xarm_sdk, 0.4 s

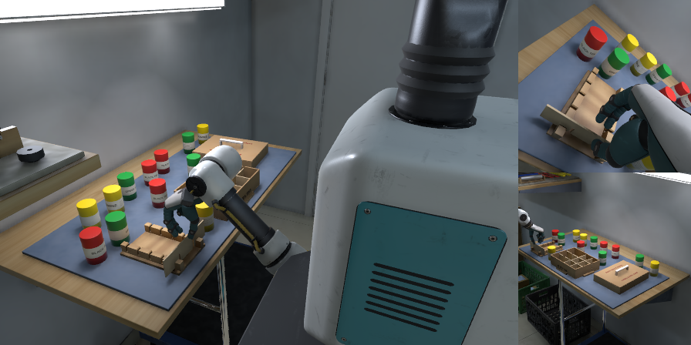R 440 -228 91, 0 0 -100, 100 -1 0, 22, tips 15 28 124, 24 66 125, 6 65 126, -10 41 66, -21 39 60. Base. Camera 18 315 603, 34 -82 -46, -92 -39 1
arm.set_servo_cartesian([440.0, -228.4, 91.0, -180.0, 0.0, 89.5])
arm.set_gripper_position(196)
arm.move_thumb(14.6, 28.1, 124.2)
arm.move_index(23.7, 65.6, 125.4)
arm.move_middle(6.0, 64.9, 125.5)
arm.move_ring(-9.8, 40.6, 66.5)
arm.move_little(-21.0, 38.8, 59.6)
base.move(0.0, 0.0, 0.0)

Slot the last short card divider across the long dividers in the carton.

arm.set_servo_cartesian([440.5, -228.2, 74.7, -180.0, 0.0, 89.4])
arm.set_gripper_position(105)
arm.move_thumb(14.6, 33.1, 124.2)
arm.move_index(23.7, 59.6, 125.5)
arm.move_middle(6.0, 59.0, 125.5)
arm.move_ring(-9.8, 40.6, 65.9)
arm.move_little(-21.1, 39.3, 59.2)
base.move(0.0, -0.2, 0.0)
